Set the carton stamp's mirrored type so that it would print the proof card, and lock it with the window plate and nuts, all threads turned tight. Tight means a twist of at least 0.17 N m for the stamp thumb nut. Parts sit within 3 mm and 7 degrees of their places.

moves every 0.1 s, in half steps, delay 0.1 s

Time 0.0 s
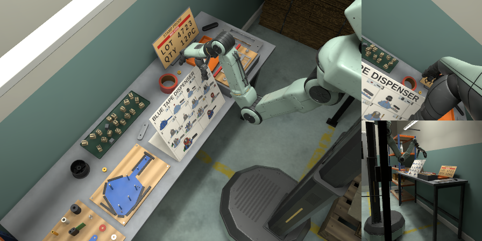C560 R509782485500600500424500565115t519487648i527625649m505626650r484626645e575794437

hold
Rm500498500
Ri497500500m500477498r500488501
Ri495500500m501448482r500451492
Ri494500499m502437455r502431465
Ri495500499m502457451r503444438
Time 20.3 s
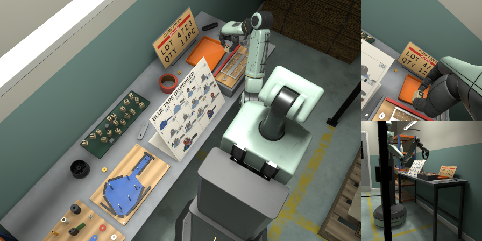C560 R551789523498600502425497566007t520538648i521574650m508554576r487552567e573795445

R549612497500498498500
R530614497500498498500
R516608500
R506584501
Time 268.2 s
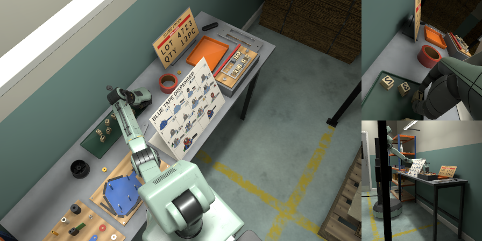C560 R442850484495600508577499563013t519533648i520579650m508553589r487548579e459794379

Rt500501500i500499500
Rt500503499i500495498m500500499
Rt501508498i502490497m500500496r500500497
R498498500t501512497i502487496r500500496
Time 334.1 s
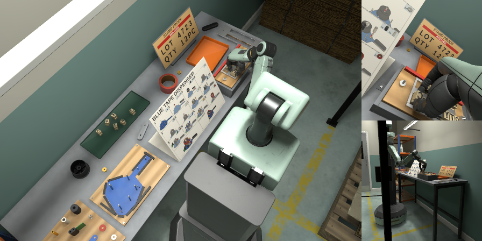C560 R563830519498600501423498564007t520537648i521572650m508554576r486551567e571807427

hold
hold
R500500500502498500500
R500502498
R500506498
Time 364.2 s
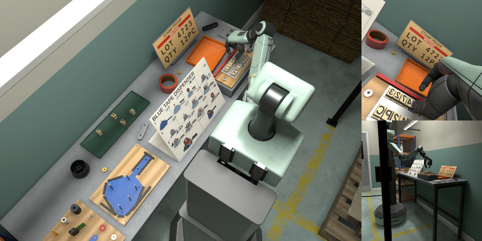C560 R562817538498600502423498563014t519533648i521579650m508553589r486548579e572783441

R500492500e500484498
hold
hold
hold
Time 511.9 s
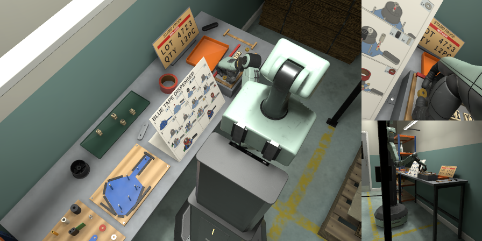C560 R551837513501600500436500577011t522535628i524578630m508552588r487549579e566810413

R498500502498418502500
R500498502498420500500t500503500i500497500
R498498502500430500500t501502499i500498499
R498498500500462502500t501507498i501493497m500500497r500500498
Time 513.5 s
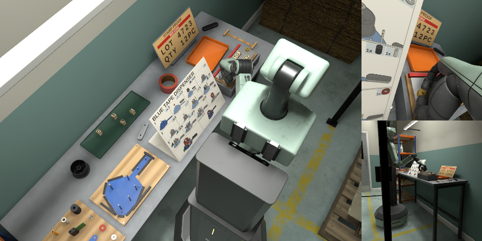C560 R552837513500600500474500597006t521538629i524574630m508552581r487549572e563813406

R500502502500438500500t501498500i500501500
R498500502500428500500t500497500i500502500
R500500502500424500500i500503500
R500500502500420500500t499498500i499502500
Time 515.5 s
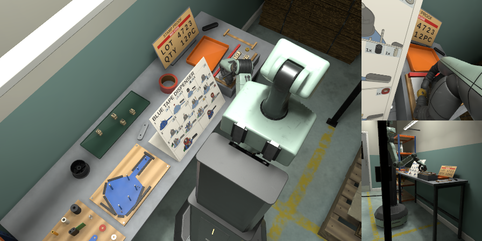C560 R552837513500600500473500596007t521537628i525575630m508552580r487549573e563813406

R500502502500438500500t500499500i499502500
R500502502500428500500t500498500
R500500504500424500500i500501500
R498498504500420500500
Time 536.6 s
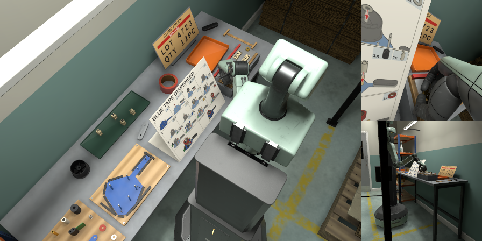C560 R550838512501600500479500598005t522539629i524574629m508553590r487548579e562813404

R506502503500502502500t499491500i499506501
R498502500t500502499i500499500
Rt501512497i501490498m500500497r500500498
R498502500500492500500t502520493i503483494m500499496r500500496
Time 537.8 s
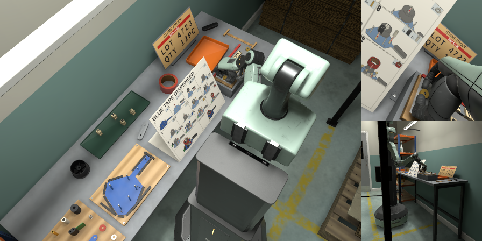C560 R551838513500600501420500561006t524539627i524575628m508553579r487549571e568808417

R500498504498528500500m500501498
R502500504500552500500t500519491i503484493r500501498
R504500504500568500500t501520491r500502498
R506500505500574500500
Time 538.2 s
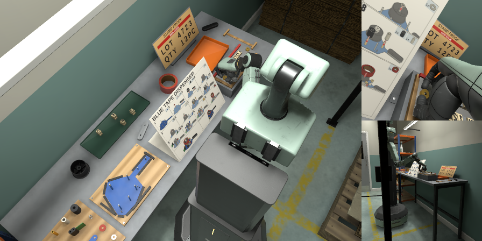C560 R551838512500600500436500577006t521539628i524574629m508554576r487551568e567810414

R506500505502568500500t505520490
R508500505502560500500
R510500505500538500500
hold
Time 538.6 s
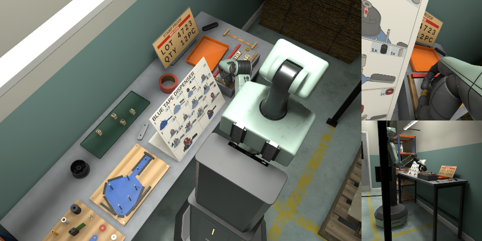C560 R550838512500600500474500597005t518540628i525573629m508554576r487552567e563813405

hold
Rt506516492i501488494
Rt502506498i500495498
Rt500499500i501500500
Ri500501500
R510500503i500502500
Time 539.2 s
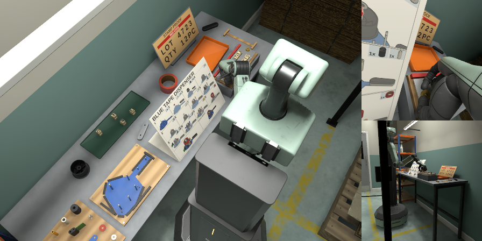C560 R550838512500600500479500598006t518538628i525573629m508554576r487552567e563813404

Rt500499500
Rt500498500i499504500
Rt500497500i499504501
hold
Rt502498501m500499504r500498503
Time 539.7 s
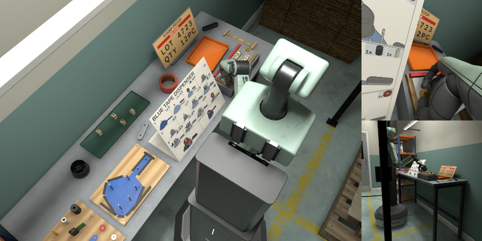C560 R551838512500600500480500598009t517537628i525576628m508554576r487552567e563813405

R498500500500498500500t502499501i499500501r500498504
R496500500500480500500
R498502502500458500500t501500500m500500501
R500502504500440500500
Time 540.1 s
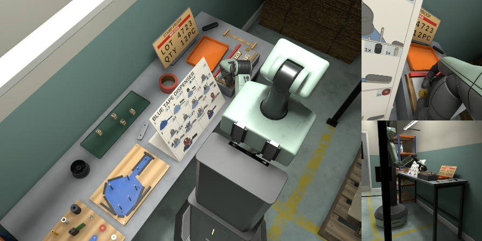C560 R552838513500600500474500596012t519534629i524577630m508553580r487550571e563813405

R502502502500430500500
R502502502500430500500
R500502502500434502500t502500500m500499507r500499507
R498502500498454502500i500497501m499500509r500498509
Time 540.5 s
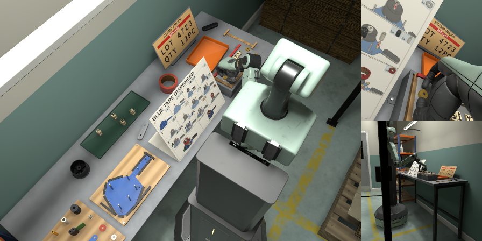C560 R552838513501600501431500572012t520534628i524577629m508553580r487550571e567810414

Ri500496501
hold
R500502500500500500500i500496501m500500501
Ri500496501
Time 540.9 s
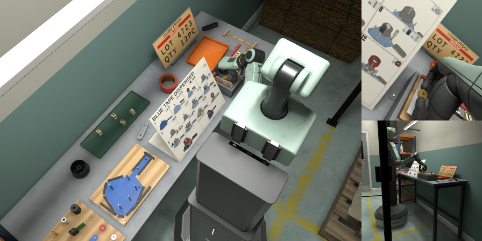C560 R551838513500600500418500557010t522534629i524573630m507553589r487548580e569807419

Ri500496500
Rt501505498i501497498r500500499
Rt501513495i502490494m500500497r500500497
Rt502520491i503484490m500500496r500500496
Rt502519491i504482490m500500496r500500496
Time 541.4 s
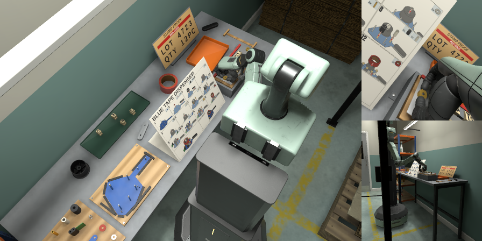C560 R551838513500600501418499557007t522536628i524571630m508553589r487548579e569807419

R500502500498520500500t502520491i504481490m500500496r500500496
R500502500498546500500m500500496r500500497
R502502500500564498500i504481489m500500496r500501497
R504504498500574498500t505520490m500500496r500501497
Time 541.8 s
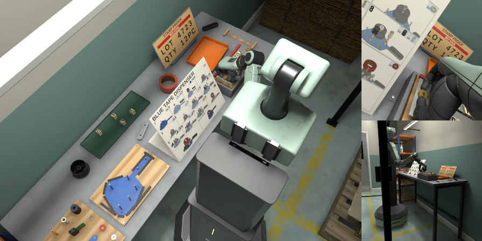C560 R551838513499600500424499565007t521536629i524572630m508553583r487548574e568809416

R504504498500572498500
R504504498500564498500i504480488m500500497r500501497
R504502498500546498500
R506502499500522498500i503481489m500501498r500501498
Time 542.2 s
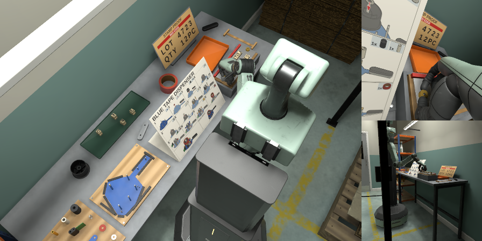C560 R551838513499600500471500596006t518537628i525571630m508553578r487549570e563813406

hold
Ri503481489m500501499r500502499
R504502498498502500500
hold
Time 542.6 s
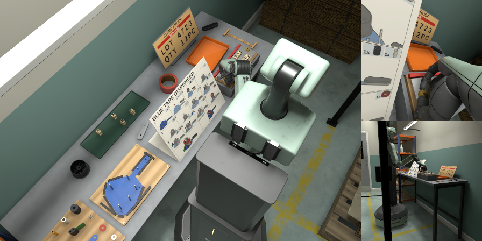C560 R552838513500600501479499598005t520538628i527571631m508554577r487551568e563813404

hold
Rt504509496i501490495
Rt501500500i501500500
Rt500499500
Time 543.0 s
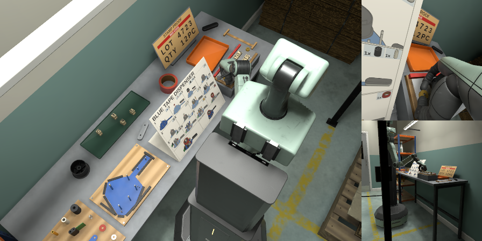C560 R551838513500600500479499598006t519538628i525571631m508554576r487552567e563813405

Rt500499500i500501500
Rt500499500
R502502500t500498500i499501500
Rt500495501i499504500
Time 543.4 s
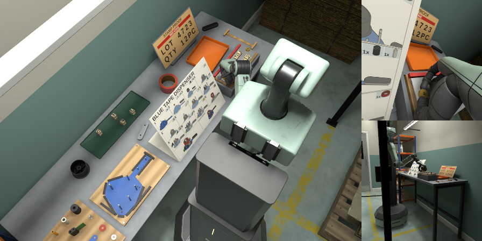C560 R552838513500600500480500598008t519536628i526573630m508554576r487552567e563813405

Rt500496500i499505501
Rt500499500i500505501
Rt500501499i500504501
hold
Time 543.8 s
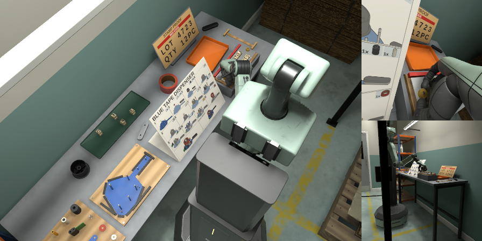C560 R552838513500600500480500598014t519532629i525576630m508554576r487552567e563813405

Rt500501500
R500502500500488500500
R498502502500466500500
R498502502500446500500
R500504502500434500500i500500502
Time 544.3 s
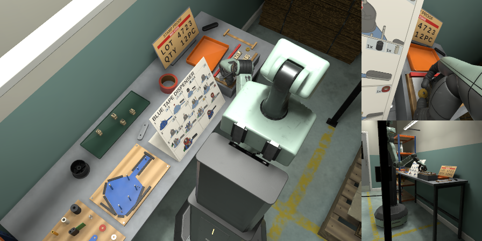C560 R552838513500600500468500595013t519534628i525578630m508554576r487552567e564813406

R500502502500428500500
R498502502498430500500i500499502
R498504502498446500500t503502500i498498500m500498513r500496512
R500504500498472500500t504504501i499495500
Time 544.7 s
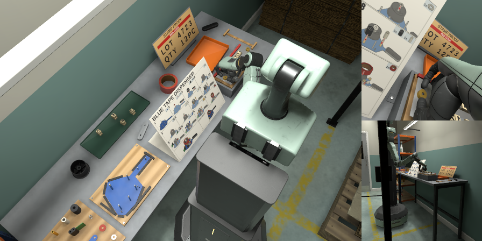C560 R551838513500600501425500567013t519534628i525577631m508554576r487552567e568809416

Rt503500500i500495500m500500510r500498509
Ri500495500
Ri501495500
Rt500502499i500499499
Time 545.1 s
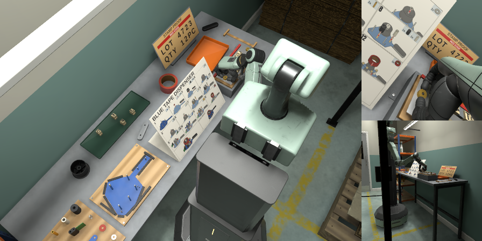C560 R552838513500600500418500557009t522534629i524572630m508552589r487548579e569807419

R500502498500500500500t501511496i501493496m500500498r500500498
R500502498t502518493i503487492m500500496r500500496
R500502500500510500500t502520491i503483490
R498502498500536500500t502518492i503482490m500500496r500500496
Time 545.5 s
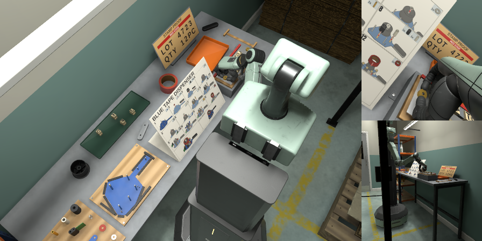C560 R552838513500600500418500557006t522537628i525571630m508553587r487548577e569807419

R498502496500558500500t501519491i498481489m500500496r500500497
R500502498500568498500t504519492i497482490m500500496r500500497
R504502500500572498500t507519491m500500496r500501497
R508504503500568498500
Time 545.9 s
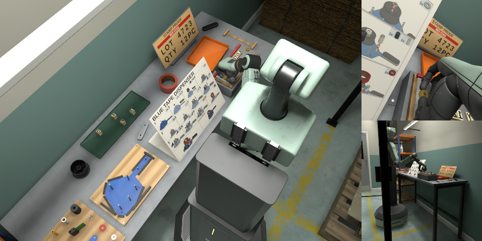C560 R551838513499600500438499579005t517538628i527571631m508553583r487548573e566811411

R512502503500556498500t508519490m500500496r500501497
R514502501500532498500
R516502502500512498500m500501497r500501498
hold
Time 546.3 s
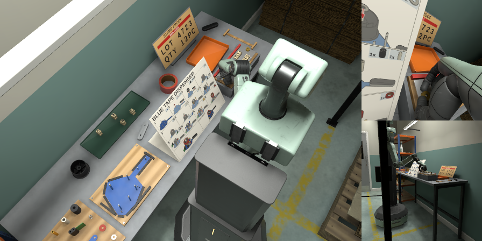C560 R550838513499600500478500598004t519538629i524569630m508553577r487550569e563813405

R518502502500504498500t505519490r500502499
Rt504514494i503488493r500501499
R518502502t501504498i501496498r500499500
R516502502t499499500i499500500
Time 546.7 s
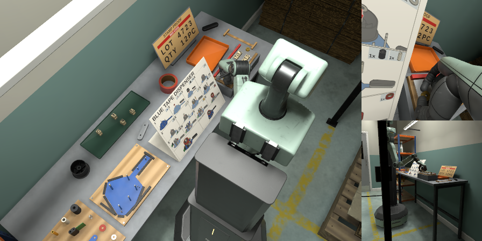C560 R550838513500600500479500598004t520538629i525569630m508554576r487551568e562813404

R514502501t499499500i498501500r500499501
Rt499498500
Ri499502500
Rt500496500i499504500
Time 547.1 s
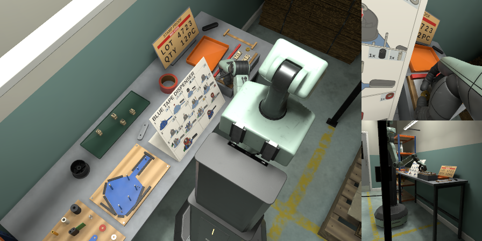C560 R550838512500600500479500598006t520537628i525570630m508554576r487550569e562813404

Rt501495501i498510501m500499505r500499504
Rt502495500i498510501m500498508r500499507
Rt503497500i498508501m500498509r500499507
R498502502m500500507r500500506
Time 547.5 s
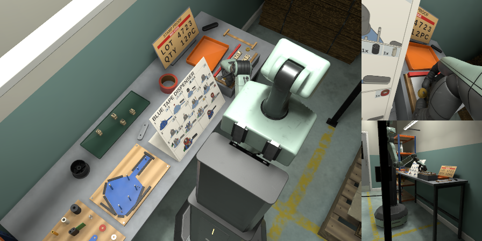C560 R552838513500600500480500598015t520532629i523578630m508552581r487549573e563813404

Rt501503500i500500501m500501506r500500504
R498502500500494500500t501505499i501495499m500501502r500500501
R500502500500474500500t501512496i502489496m500500497r500500497
R500502502498454500500t502516494i503484494
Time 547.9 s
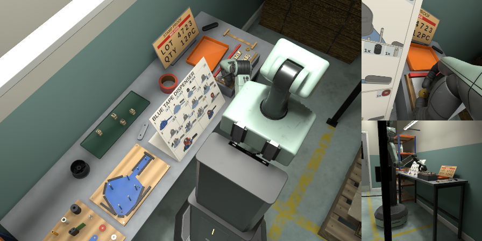C560 R552838513500600501478499598014t523533628i523579629m508552589r487549579e563813405

R500500504500438500500t501511496i502489496m500500496r500500496
R500500504500430500500t499506498i501494498m500500496r500500497
R500500504500430500500t497502500i500498500m500500496r500500497
R500500504500436502500t496499500i499500500m500500496r500501497
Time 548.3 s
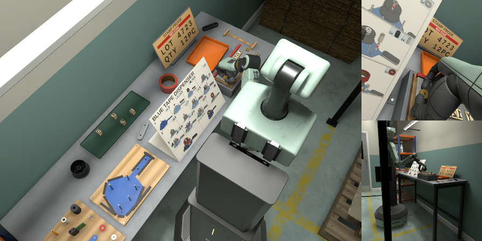C560 R551838513501600500434500575005t526538627i524573629m508552582r487549573e566811412

R501500506500460502500t497505498i501496498m500500496r500501497
Rt499513494i502490495m500501497r500501497
Rt499517493i502487494m500501498
R501500506500504500500t499518492i503484493m500501498r500501498
